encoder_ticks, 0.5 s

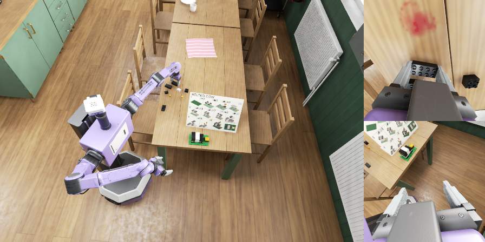R joints 158 37 42 106 -11 -53 -12, 505 -70 1091, 31 57 -76, 88 -48 0, 94. L joints 132 65 -63 47 46 -74 13, 165 831 769, 0 0 -100, 99 -13 0, 62. Torso joints 634. Base. Camera 772 -557 2431, -19 51 -84, 91 40 4
3842,2465,2527,3250,1919,1441,1915,94,3546,2787,1336,2585,2575,1206,2198,62,634,0,0,2048

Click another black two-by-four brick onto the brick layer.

3841,2465,2527,3249,1919,1440,1915,94,3649,2570,1245,2878,2594,1290,2078,52,634,0,0,2048
